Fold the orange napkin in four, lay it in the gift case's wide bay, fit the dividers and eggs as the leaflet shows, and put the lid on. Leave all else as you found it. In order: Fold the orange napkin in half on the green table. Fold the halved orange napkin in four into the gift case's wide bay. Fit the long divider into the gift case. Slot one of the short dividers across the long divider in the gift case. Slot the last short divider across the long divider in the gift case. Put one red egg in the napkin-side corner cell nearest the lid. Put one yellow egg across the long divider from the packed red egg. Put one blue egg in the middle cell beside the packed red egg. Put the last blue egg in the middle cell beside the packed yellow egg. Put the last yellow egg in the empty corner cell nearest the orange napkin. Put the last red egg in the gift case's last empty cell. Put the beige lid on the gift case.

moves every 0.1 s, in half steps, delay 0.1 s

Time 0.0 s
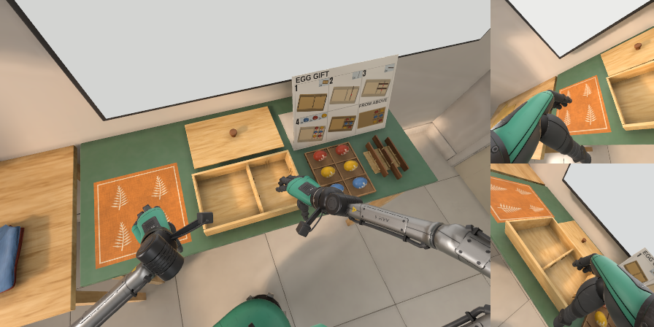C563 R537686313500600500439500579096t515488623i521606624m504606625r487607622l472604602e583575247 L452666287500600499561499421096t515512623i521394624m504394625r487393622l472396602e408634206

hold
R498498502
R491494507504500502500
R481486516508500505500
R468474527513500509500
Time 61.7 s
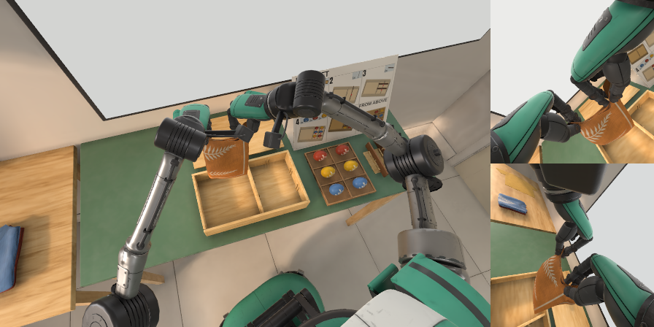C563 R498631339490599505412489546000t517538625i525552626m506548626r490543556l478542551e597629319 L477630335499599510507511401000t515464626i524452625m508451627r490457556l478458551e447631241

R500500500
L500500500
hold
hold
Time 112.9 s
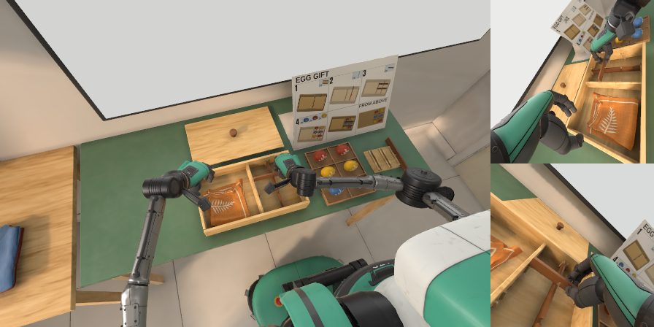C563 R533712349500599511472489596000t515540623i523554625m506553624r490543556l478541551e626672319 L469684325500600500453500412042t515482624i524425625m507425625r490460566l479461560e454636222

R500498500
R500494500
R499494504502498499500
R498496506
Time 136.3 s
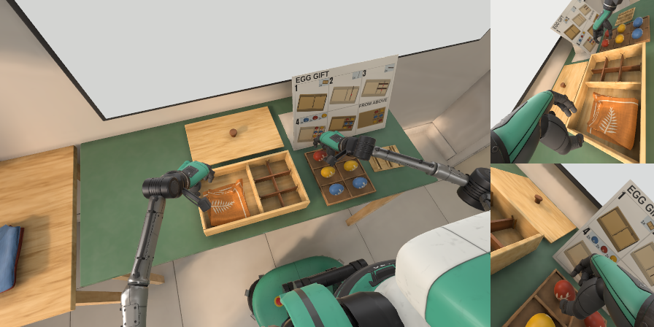C563 R576718373498600505452495588032t515514624i515579625m506544574r490540566l478539559e666665314 L469685325500600500453500412042t515482624i524425625m507425625r490460566l479461560e455636222

R500502500
Rt500501500i500499500
Rt500506500i500495500
hold
Ri500495500
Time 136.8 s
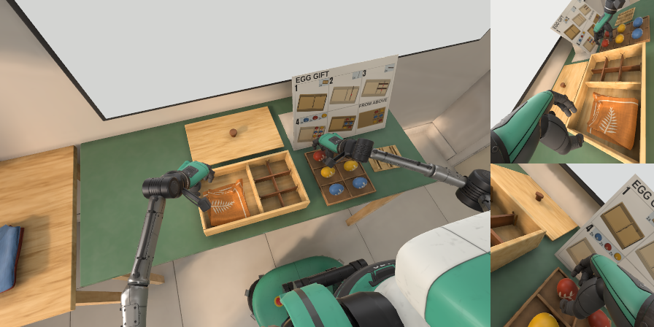C563 R576719373497600505452494588029t515517624i515577625m506544574r490540566l478539559e666665314 L469685325500600500453500412042t515482624i524425625m507425625r490460566l479461560e455636222

Rt500504500i500495500
Rt500504500i500495500
Ri500495500
Rt500499500i500498500
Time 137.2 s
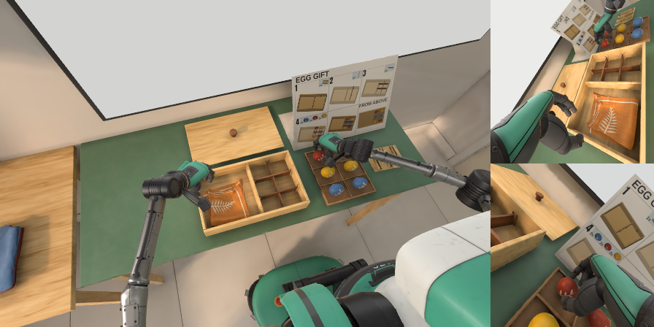C563 R575719373497600505452494588022t515521624i515572625m506544574r490540566l478539559e666665314 L469685325500600500453500412042t515482624i524425625m507425625r490460566l479461560e455636222

Rt500505499i501495499m500500499
Rt500511498i501490498m500500497r500500497l501500497
Rt501516497i502486497
R500480500t501514497i501487497m500500497r500500497
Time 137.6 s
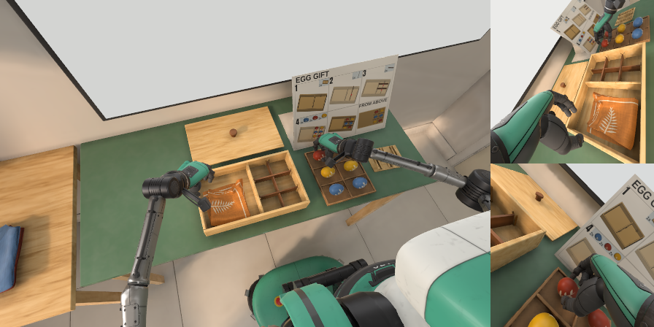C563 R575719373497600505452494588021t515521624i515571625m506544573r490540565l478539559e666665314 L469685325500600500453500412042t515482624i524425625m507425625r490460566l479461560e455636222

R500450500t501515497i501486497m500500497r500500497l501500498
R492426498500498500500t500508498i500492498m500500497r500500497l501500498
R481414493t500501500i500499500m500500497l500500498
R456426486502490499500t500500501i500499501m500500497r500501497l500501498
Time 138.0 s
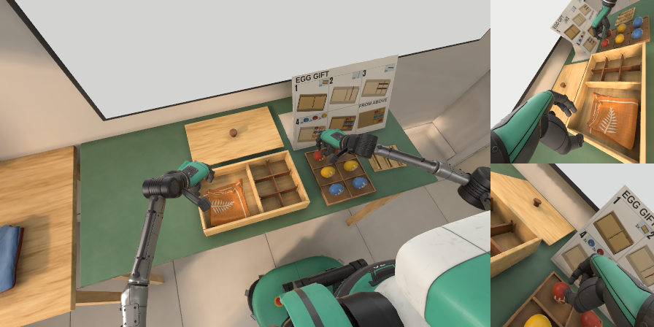C563 R575710373497600505452494587001t516535622i516558623m506544569r490540561l479539556e667663315 L469685325500600500453500412042t515482624i524425625m507425625r490460566l479461560e455636222

R450458484502484499500t499496503i499504503m500500506r500500505l500500505e473488522
R469488491t499499502i499503502
Rt499501501i499500501l500499505
Rt500505500i500496500
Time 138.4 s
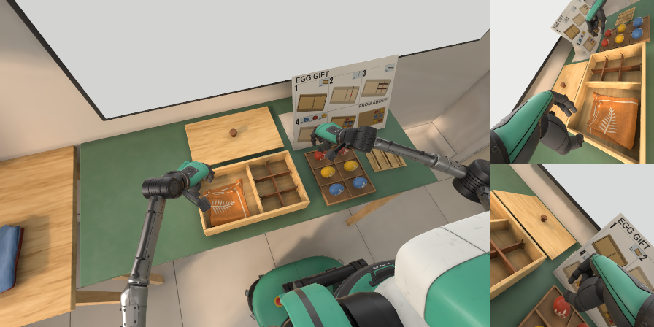C563 R567700371498600506446494584006t515532624i516562625m506543573r490540565l479539559e662660319 L469685325500600500453500412042t515482624i524425625m507425625r490460566l479461560e455636222

Rt500505500
Rt500504500i500496500
Rt500504500i501496500
Rt500504500i501496500
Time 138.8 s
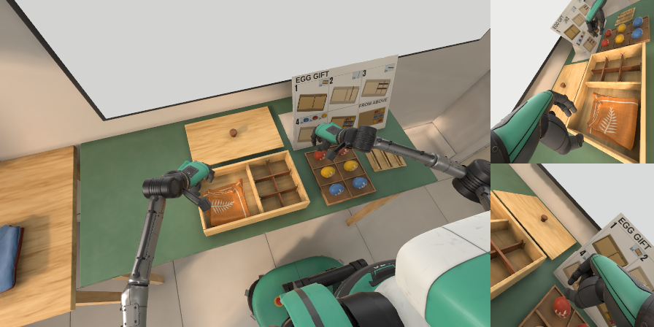C563 R567700371497600506446493584000t515537624i516557625m506544574r490540566l479539560e662660319 L469685325500600500453500412042t515482624i524425625m507425625r490460566l479461560e455636222

Rt500504500i501496500
Rt500496500i500501500
R510502503500508500500t500490500i499510500
R519508505500516500500t500484500i498516500
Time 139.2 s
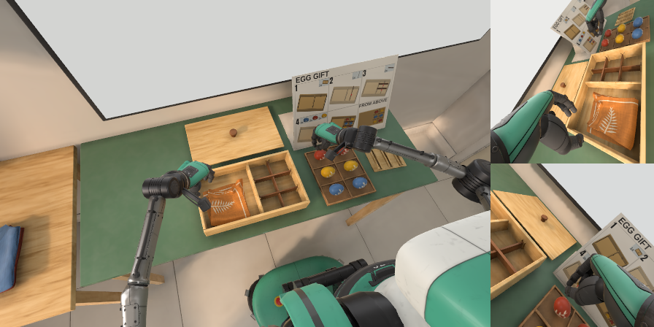C563 R567700371497600506446493584000t515540624i517554626m506544574r490540566l479539560e662660319 L469685325500600500453500412042t515482624i524425625m507425625r490460566l479461560e455636222

R527512507498522499500t500482500i499519500
R530514510498528501500t500483500i499517500
R530518510498530501500
R527522507500526500500
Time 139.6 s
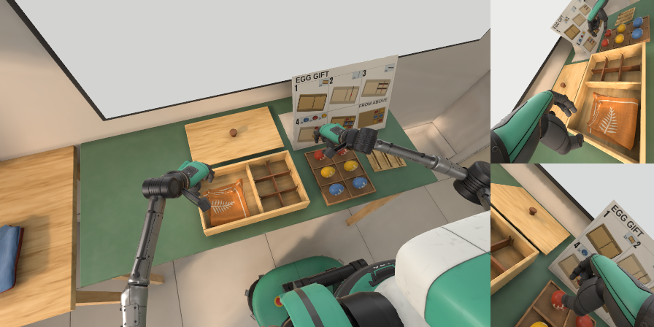C563 R573703373498600505462494592026t515518624i515576626m506544574r490540566l479539560e664662317 L469685325500600500453500412042t515482624i524425625m507425625r490460566l479461560e455636222

R519528505500516500500i500502500
R512534503t500499500
R506524502
hold
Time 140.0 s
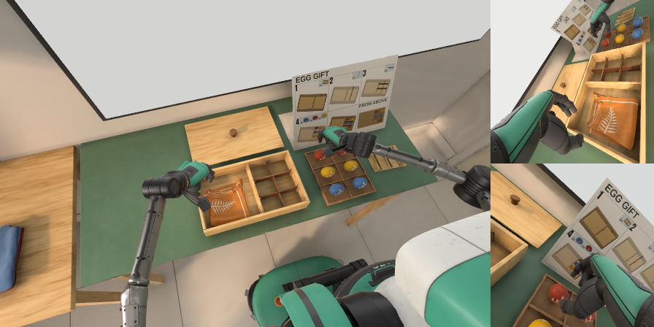C563 R577709374498600505471495596032t515514624i515579625m506544574r490540566l479539560e665664316 L469685325500600500453500412042t515482624i524425625m507425625r490460566l479461560e455636222

hold
hold
R500522500
R502546501
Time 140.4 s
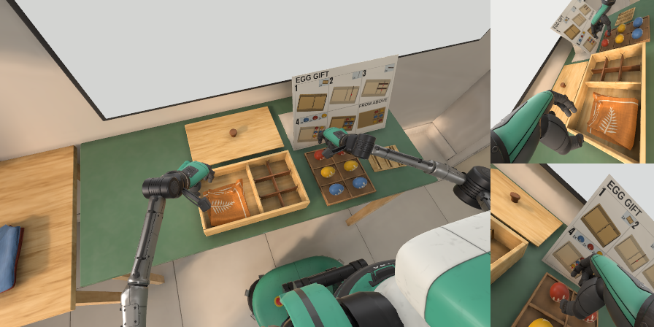C563 R577711374498600505471495596032t515514624i515579625m506544574r490540566l479539560e665665316 L469685325500600500453500412042t515482624i524425625m507425625r490460566l479461560e455636222

R500552500
R500542500
R500526500500500500500e496502499
Re499496504
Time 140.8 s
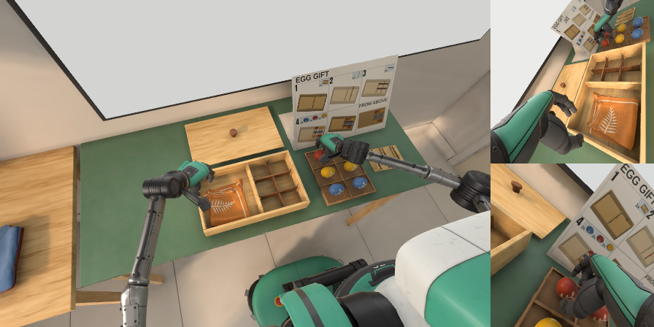C563 R577720374499600505471495596032t515514624i515579625m506544574r490540566l479539560e664667314 L469685325500600500453500412042t515482624i524425625m507425625r490460566l479461560e455636222

R500498500
Rt500503500i500497500
Rt500505500i500495500
Rt500505500i500495500
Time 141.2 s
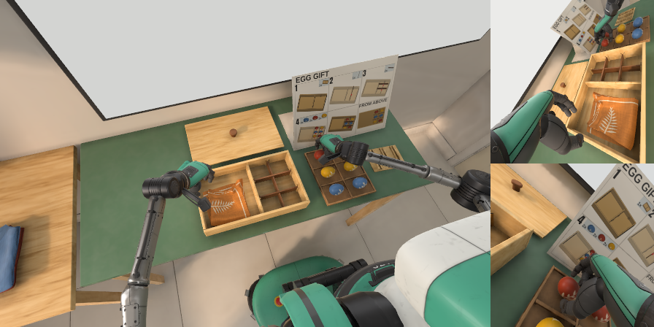C563 R577720374498600505471495596030t515515624i515578626m506544574r490540566l479539560e664667315 L469685325500600500453500412042t515482624i524425625m507425625r490460566l479461560e455636222

Rt500505500i500495500
Rt500504500i500495500
Rt500504500i500495500
Rt500501500i500498500
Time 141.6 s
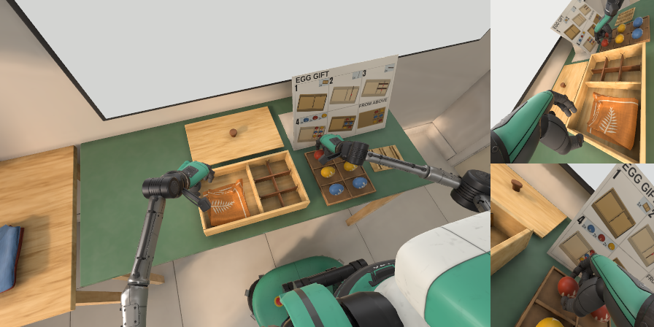C563 R577720374498600505471495596023t515520625i515573626m506544574r490540566l479539560e664667315 L469685325500600500453500412042t515482624i524425625m507425625r490460566l479461560e455636222

Rt500507499i500493499m500500499r500500499l500500499
Rt501512497i501488497m500500497r500500497l501500497
Rt501514497i502486496
R500494500t501516497i502484496m500500497r500500497
R500464500m500500497r500500497l501500497
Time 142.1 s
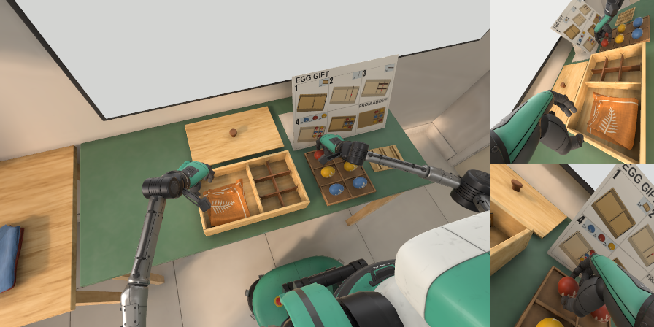C563 R577720374498600505471495596021t515521624i515571625m506544572r490540563l479539557e664667315 L469685325500600500453500412042t515482624i524425625m507425625r490460566l479461560e455636222

R498430499i501486497m500500497
R485412494501496498500m500500497r500500497
R466414488502490499500i502485497m500500497r500500497l500500498
R441440482504480499500
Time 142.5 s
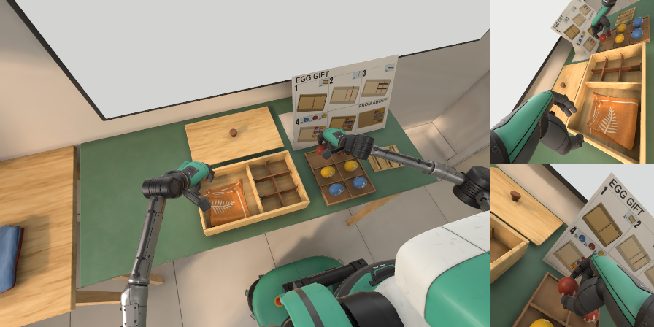C563 R575706373499600506469494595021t515522624i515571625m506544568r491540560l480539554e663663318 L469684325500600500453500412042t515482624i524425625m507425625r490460566l479461560e455636222

R421470476505468497500t501515497m500500497r499501498l500501498e459494522
R410492473507462498500e450498522
R402498471509462498500e445502518
R400502470509462498500m500501498r500501499l500501499
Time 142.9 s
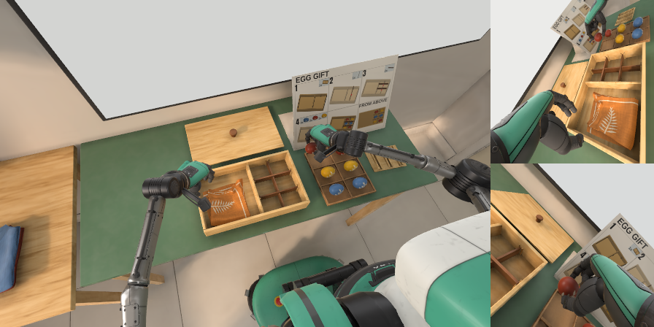C563 R560700369499600509451492587021t515522624i515571625m506544565r490540558l479540552e656662321 L469685325500600500453500412042t515482624i524425625m507425625r490460566l479461560e455636222

R400498470508462500500
R401500468506462500500
R400500470509462498500r500501499l500501499
R400502470509462498500
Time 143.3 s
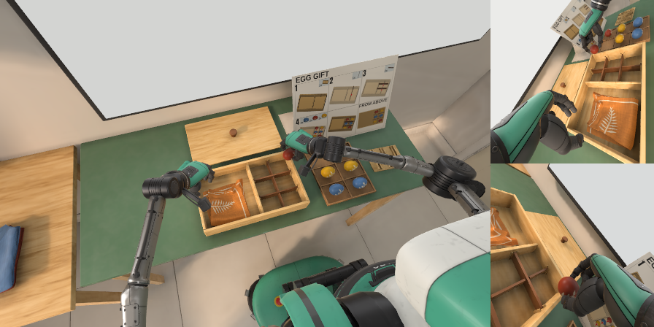C563 R539700362497599514429488569021t515522624i515571625m506545563r490541557l479541552e642663324 L469685325500600500453500412042t515482624i524425625m507425625r490460566l479461560e455636222

R404502471508464500500e434490507
R425506477506470502500r499502499
R450514484504480501500
R475512491502490501500
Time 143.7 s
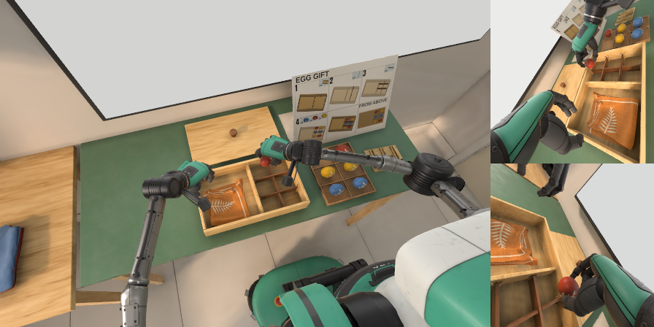C563 R519701357494598518413486548021t515522624i515571625m506545563r490542556l478542551e628662325 L469685325500600500453500412042t515482624i524425625m507425625r490460566l479461560e455636222

R492504498
hold
hold
hold
hold
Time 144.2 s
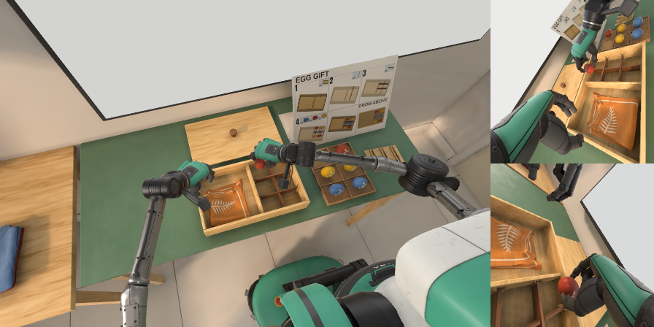C563 R516703356493598519411485544021t515522624i515571625m506545563r490543555l478542551e625662324 L469685325500600500453500412042t515482624i524425625m507425625r490460566l479461560e455636222

R503526497499500502500
R504552493499498502500
R504560495
R501552498
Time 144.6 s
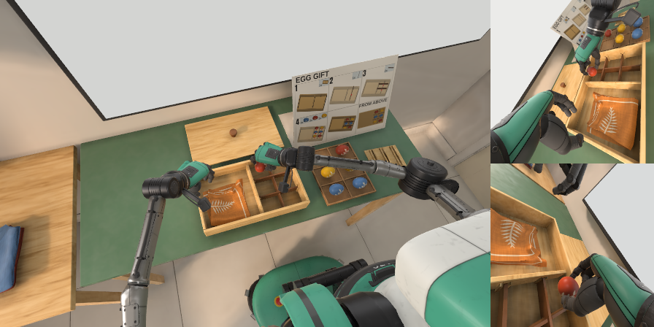C563 R516710355492598518411485543021t515522624i515571625m506545563r490543555l478542551e626665323 L469685325500600500453500412042t515482624i524425625m507425625r490460566l479461560e455636222

R501542498
R501528498
R500514500
R500504500
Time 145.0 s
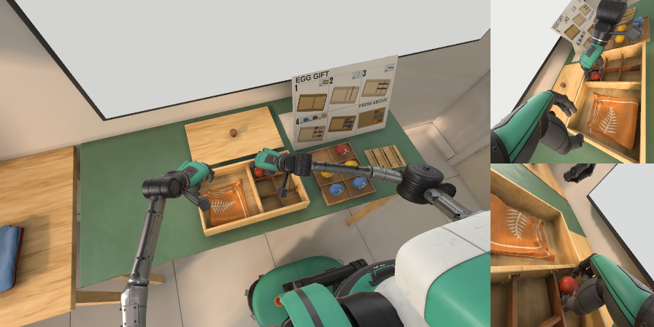C563 R516718355492598518411485543021t515522624i515571625m506545563r490543555l478542551e626668321 L469685325500600500453500412042t515482624i524425625m507425625r490460566l479461560e455636222

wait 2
Rt501508499i501492499
Rt499500500i500499500
Rt500499500i500501500
Rt500499500i500502500
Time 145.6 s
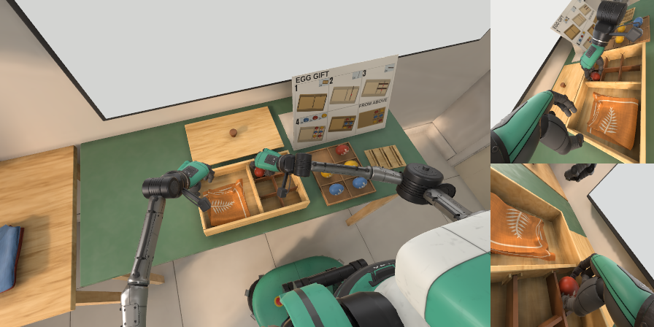C563 R516718355492598518411485543022t515521625i515572626m506545563r490543555l478542551e625669321 L469685325500600500453500412042t515482624i524425625m507425625r490460566l479461560e455636222

Rt500498500i500502500
Rt500498500i500502500
Rt500497500i500502500
Rm500499504r500499502l500499501
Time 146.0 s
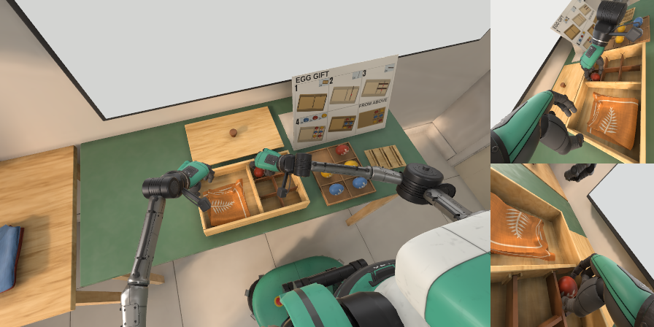C563 R516718355492598518411485543026t515519625i515574626m506545563r490543555l478542551e625669321 L469685325500600500453500412042t515482624i524425625m507425625r490460566l479461560e455636222

Rt500499500m500499506
hold
R500484500r500500502l500500502
R501456498e505480514
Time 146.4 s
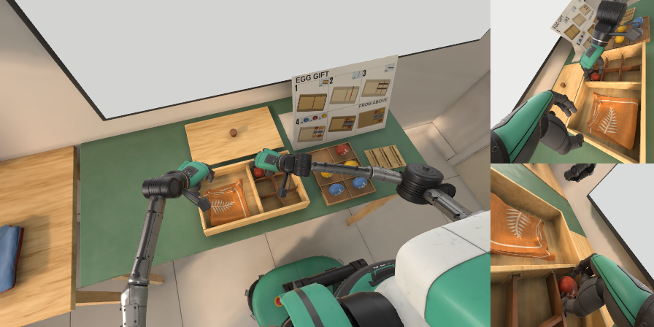C563 R516718355492598518411485543027t515517625i515576626m506544568r490542557l478541552e625668321 L469685325500600500453500412042t515482624i524425625m507425625r490460566l479461560e455636222

R509432498500504500500t501497500i500504500m500500502
R523428500498508499500t500497500m500500503r500500502l501498503
R544444500496516501500m500500504r500497504l501498504
R572472501494526500500m500500503r500498504
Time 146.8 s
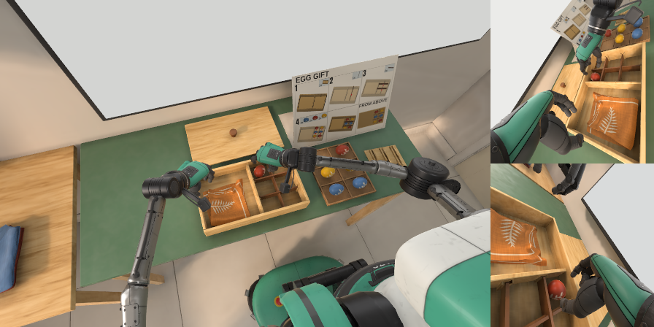C563 R519704355492598518413485547031t515515625i515579626m506544571r490542560l478540555e630664324 L469685325500600500453500412042t515482624i524425625m507425625r490460566l479461560e455636222

R591494500494532500500m500500502r500498504
R596500499494534500500r500500502l501500502e574506489
R596502499491534502500m500500501r500500502e572502489
R596502499491536502500r500500502e569502484
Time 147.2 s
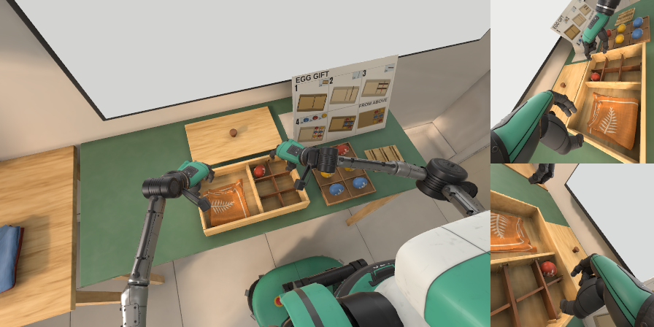C563 R536702355495599516424486564032t515514625i515579626m506544573r490540564l478539558e642665323 L469685325500600500453500412042t515482624i524425625m507425625r490460566l479461560e455636222

R596502499492536500500r500500502l500500501
R595500501492534500500
R597502502492534500500
R598502500492536500500
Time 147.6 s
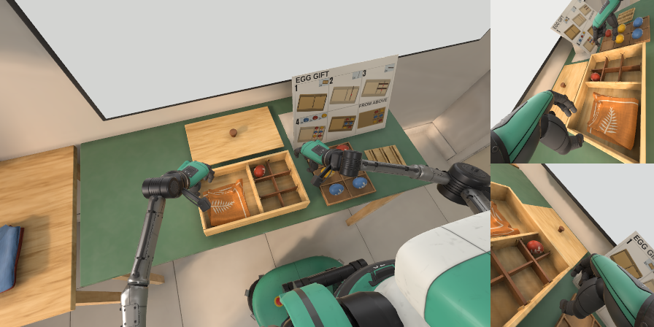C563 R556702355497599511443489582032t515514625i515579626m506544574r490540566l479539559e657666319 L469685325500600500453500412042t515482624i524425625m507425625r490460566l479461560e455636221

R591504500492536500500
R585512501492534500500e552486477
R566524502494526500500
R539538500
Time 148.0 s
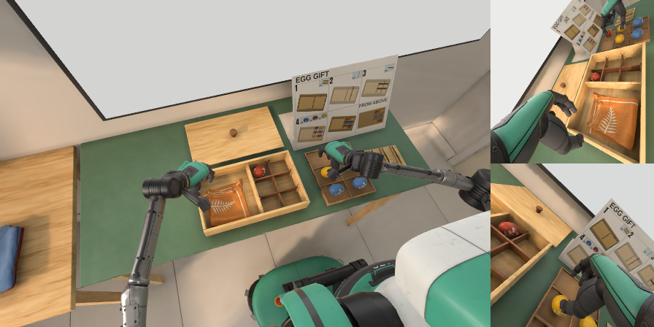C563 R576703355498600506466493594032t515514625i515579626m506544574r490540566l479539559e669664313 L469685325500600500453500412042t515482624i524425625m507425625r490460566l479461560e455636222

R516536500
hold
R502504501
hold
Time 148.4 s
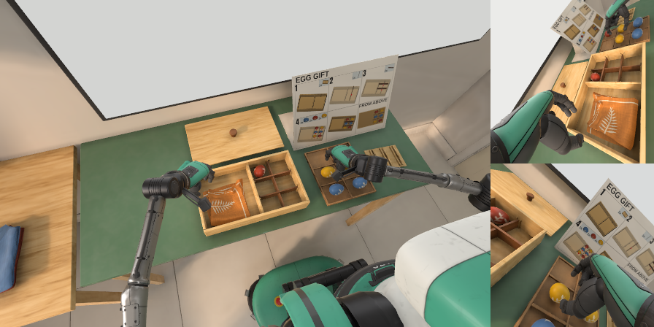C563 R581709355498600505471495596032t515514625i515579626m506544574r490540566l479539559e673664311 L469685325500600500453500412042t515482624i524425625m507425625r490460566l479461560e455636222

hold
hold
R500524500
R500546500501502498500
R500552500
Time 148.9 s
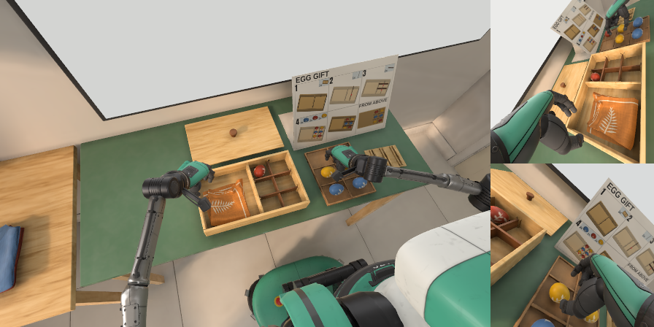C563 R581713355499600505471495596032t515514625i515579626m506544574r490540566l479539559e673666310 L469685325500600500453500412042t515482624i524425625m507425625r490460566l479461560e455636222

R500542500500500500500
R500526500
R500508500
hold
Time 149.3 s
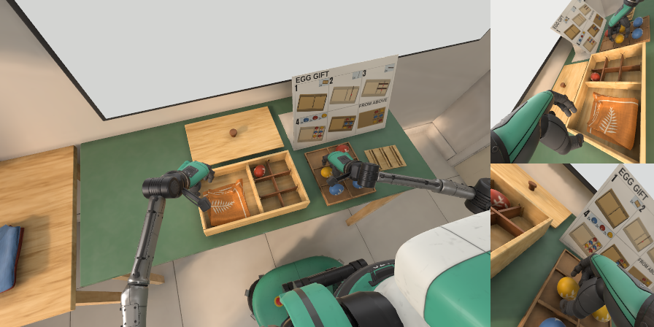C563 R581720356499600505472495596032t515514625i515579626m506544574r490540566l479539559e672668309 L469685325500600500453500412042t515482624i524425625m507425625r490460566l479461560e455636222

Rt500503500i500497500
Rt500505500i500495500
Ri500495500
Rt500505500i500494500
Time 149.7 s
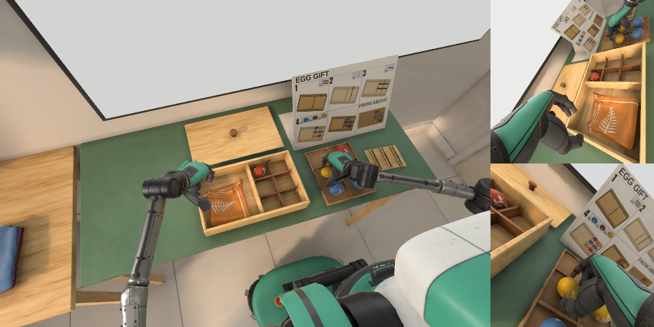C563 R581720355499600505472495596028t515517625i515576626m506544574r490540566l479539559e672668309 L469685325500600500453500412042t515482624i524425625m507425625r490460566l479461560e455636222

Rt500505500i500493500
Ri500494500
Rt500502499i500496499
Rt501507498i501492498m500500499r500501498l500501499
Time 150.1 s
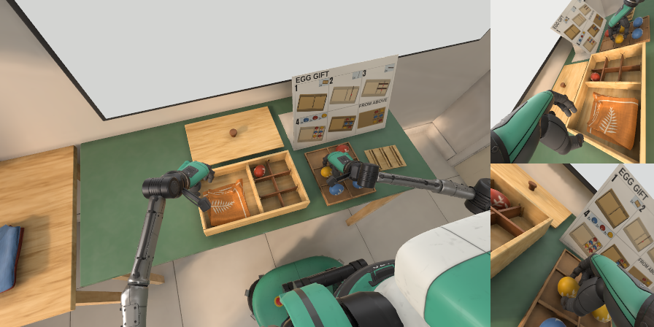C563 R581720355499600505472495596023t515520625i515572626m506544574r490540566l479539559e672668309 L469685325500600500453500412042t515482624i524425625m507425625r490460566l479461560e455636222

Rt501513497i501487496m500500497r500500497l501500497
Rt501516497i502486497
R500492500m500500497r500500497l501501497
R500464500m500500497r500500497l501501497
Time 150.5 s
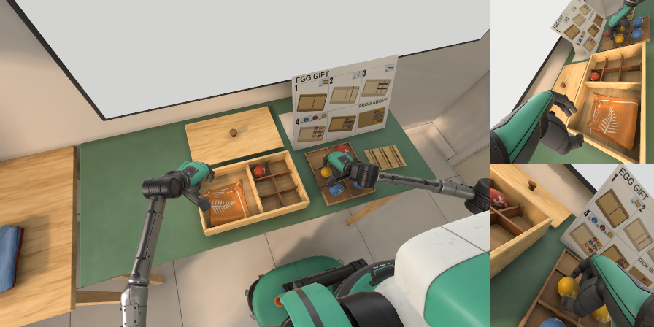C563 R581720355499600505472495596021t515520624i515570625m506544571r490540563l479539557e672668309 L469685325500600500453500412042t515482624i524425625m507425625r490460566l479461560e455636222

R498432499i501486496m500500497e504474516
R485414500500496500500m500500497r500500497l500500498
R470414502500490500500
R453440504500478500500m500500497r500501497l500500498
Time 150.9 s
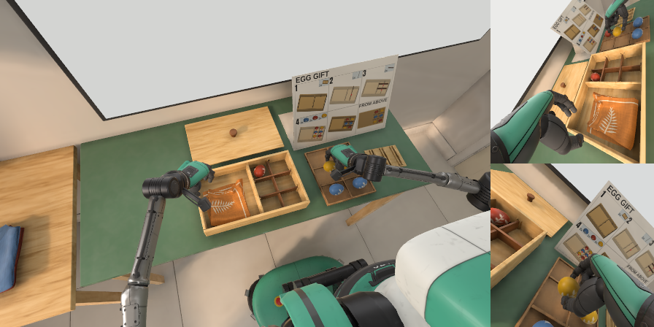C563 R579706356499600505470495595021t515521624i515570625m506544568r490540560l479540554e672664311 L469684325500600500453500412042t515482624i524425625m507425625r490460566l479461560e455636222

R443468505502468501500
R434488507502462501500
R428496507502460499500i502486497m500501497r500501498l500501499
R423498508502460501500
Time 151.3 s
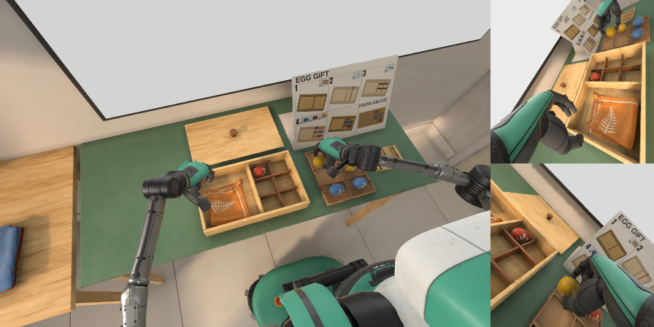C563 R566700357498600506448494585021t515521624i515570625m506544565r490541558l479540552e665663316 L469685325500600500453500412042t515482624i524425625m507425625r490460566l479461560e455636222

R424500506502462501500
R424500506504462501500r499501499l500501499e450494522
R423500508504460501500e449492521
R423500508504460501500e445492520
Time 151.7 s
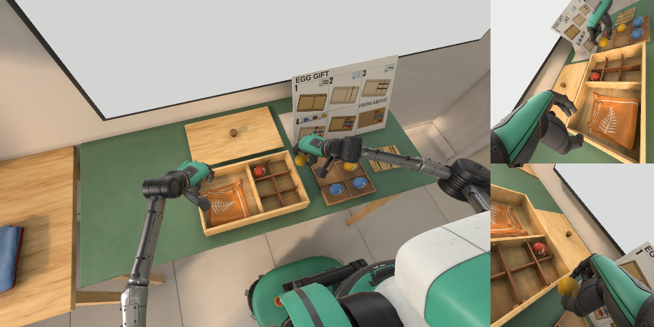C563 R550700358497600506426493567022t515521624i515570625m506545563r490542556l478541551e654663321 L469684325500600500453500412042t515482624i524425625m507425625r490460566l479461560e455636222

R428502507502462501500
R443508505501470502500
R460514503501480502500
R481510503
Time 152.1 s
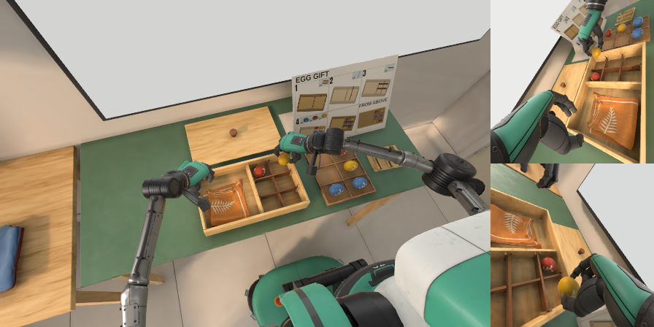C563 R535702359495600506411493545022t515521624i515570625m506545563r490542556l478542551e641662325 L469685325500600500453500412042t515482624i524425625m507425625r490460566l479461560e455636222

R494504500
hold
R501500498
hold
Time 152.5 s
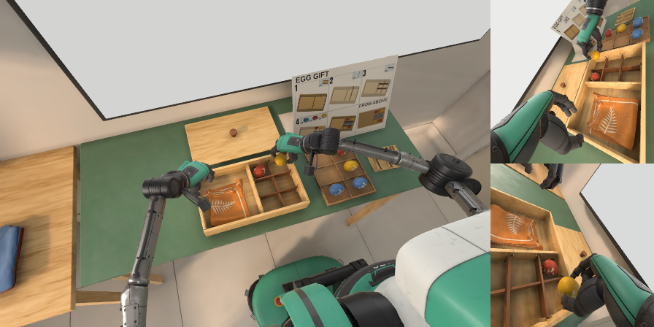C563 R534702359494600507411492544022t515521624i515570625m506545563r490542556l478542551e641662325 L469685325500600500453500412042t515482624i524425625m507425625r490460566l479461560e455636222

hold
R502528499500498500500
R502554499
R501564498
R501556498
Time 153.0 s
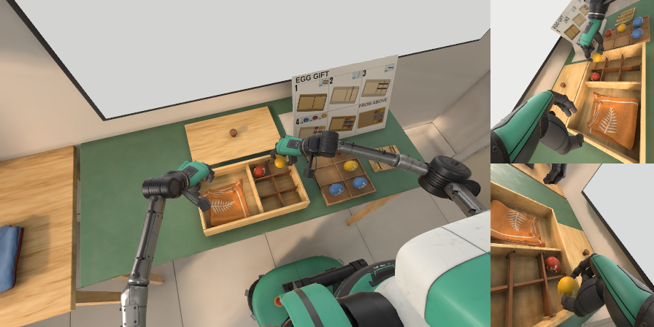C563 R534708359494600506410492544022t515521624i515570625m506545563r490542556l478542551e641664323 L469685325500600500453500412042t515482624i524425625m507425625r490460566l479461560e455636222

R501544498
R500530500
R500514500
hold
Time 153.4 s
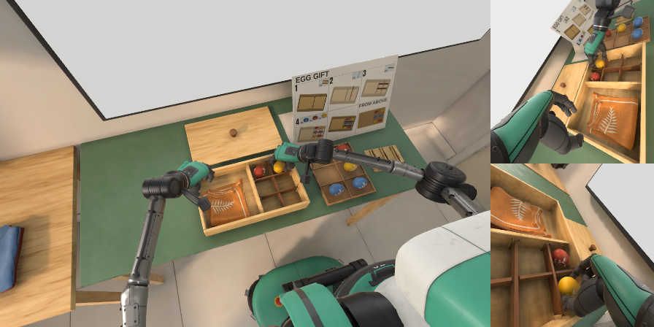C563 R534718359494600506410492544022t515521624i515570625m506545563r490542556l478542551e640668321 L469685325500600500453500412042t515482624i524425625m507425625r490460566l479461560e455636222

hold
R501500498t501511498i501489498r500501500
Rt500504500i500496500
Rt500499500i500501500r500499500
Rt500498500r500499500
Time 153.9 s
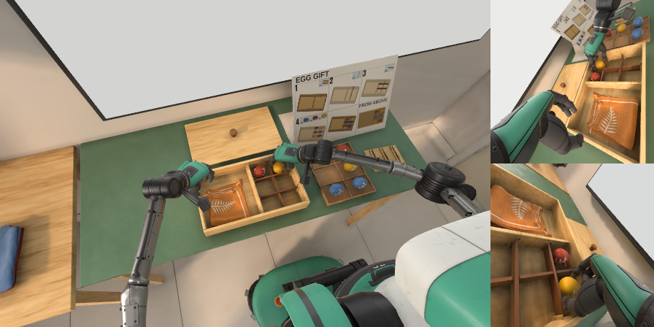C563 R534718359494600506410492544022t514521624i515571626m506545563r490543556l478542551e640668321 L469685325500600500453500412042t515482624i524425625m507425625r490460566l479461560e455636222

Rt501497500i501501500
Rt501496500i500501500
Rt501496500i500501500
Rt501495500i500501499
